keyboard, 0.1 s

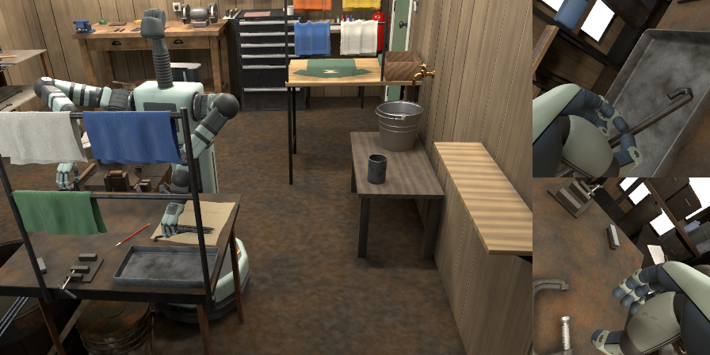R -788 839 1563, 0 100 1, -26 1 -97, 39, tips 12 13 104, 18 65 105, 3 65 105, -11 65 102. L -365 912 1297, 0 100 0, 32 0 95, 0, tips 15 -29 90, 16 -46 91, 5 -38 54, -8 -36 48. Base. Camera 1724, -2 47 88, 100 4 0

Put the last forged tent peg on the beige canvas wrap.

L> d1 w13 q2
